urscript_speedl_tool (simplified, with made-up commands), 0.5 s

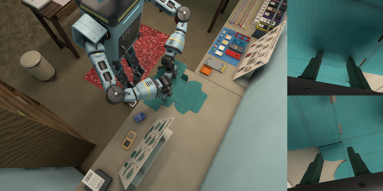R 135 1060 451, 14 99 -2, 56 -6 83, 50. L 203 1103 611, 30 93 -20, 57 0 82, 50. Base. Camera 1120, -2 92 40, 100 3 0

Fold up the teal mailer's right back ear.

right: speedl(in_tool([-0.035, -0.055, 0.075, 0.01, -0.01, 0.04]), a=5)
right: rq_move(139)
left: speedl(in_tool([0.000, 0.000, 0.000, 0.00, 0.00, 0.00]), a=5)
left: rq_move(139)
set_base([0.000, 0.000, 0.000])
